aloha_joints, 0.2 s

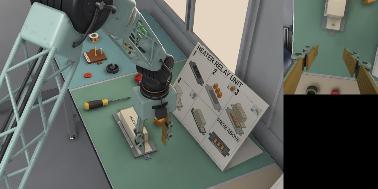R joints 55 42 103 0 35 -56, 471 -635 135, 0 0 -100, 2 -100 0, 75. Torso joints 151. Base. Camera -399 -238 1206, 69 -28 -67, -38 -93 0
[0.963, 0.729, 1.802, -0.002, 0.608, -0.977, 0.43, 0.151, 0.000, 0.000, 0.000]

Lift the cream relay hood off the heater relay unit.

[0.962, 0.729, 1.802, -0.005, 0.609, -0.974, 0.43, 0.151, 0.021, 0.000, 0.000]
